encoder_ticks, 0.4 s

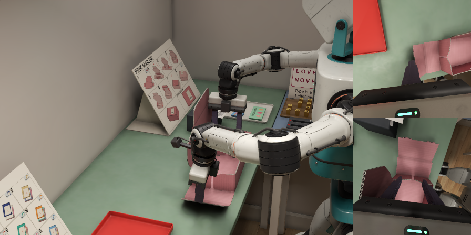R joints 71 35 -74 106 -103 99 -21, 431 -134 80, 0 0 -100, -100 2 0, 71. L joints 105 62 -119 112 96 -58 45, 442 245 71, 11 -24 -97, -3 -97 23, 0. Torso joints 352. Base. Camera 155 1489 969, 25 -86 -44, -96 -27 -1
2859,2443,1205,3254,871,3175,1812,71,3244,2754,693,3325,3136,1384,2562,0,352,0,0,2048

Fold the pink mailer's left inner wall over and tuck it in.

2854,2442,1201,3249,869,3172,1809,71,3186,2705,671,3229,3219,1400,2468,0,352,0,0,2048
